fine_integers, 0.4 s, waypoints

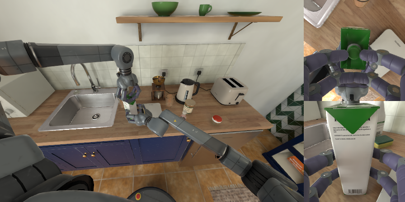R 551 296 83, 48 83 -28, 87 -50 0, 50, tips 22 -35 176, 22 35 175, -22 35 176, -22 -35 176. L 551 294 189, 0 1 -100, 88 -47 -1, 18, tips 23 17 156, 22 -20 157, -22 -6 155, -22 6 155. Camera 130 23 610, 71 22 -67, 29 -96 0
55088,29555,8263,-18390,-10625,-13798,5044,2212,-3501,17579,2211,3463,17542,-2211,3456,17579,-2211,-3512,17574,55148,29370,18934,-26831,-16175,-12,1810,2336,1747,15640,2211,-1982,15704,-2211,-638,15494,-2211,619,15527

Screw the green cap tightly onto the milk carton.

55116,29664,8218,-18413,-10590,-13753,3583,2213,-2383,17296,2211,1886,17163,-2211,1766,17181,-2211,-1851,17186,53978,30796,18498,-31040,-4518,26,324,2240,-321,14218,2411,1119,13555,-2211,2063,13483,-2211,-2071,13418
